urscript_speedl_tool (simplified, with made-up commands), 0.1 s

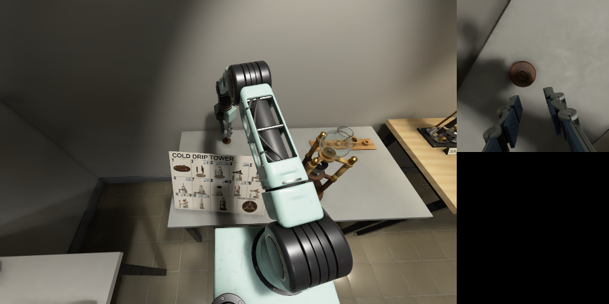R -14 742 654, 0 100 -1, 78 -1 -62, 36. Base. Camera 1575, 0 82 58, 100 0 0

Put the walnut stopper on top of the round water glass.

speedl(in_tool([0.069, -0.037, 0.105, 0.04, -0.06, 0.09]), a=5)
rq_move(189)
set_base([0.000, 0.000, 0.00])
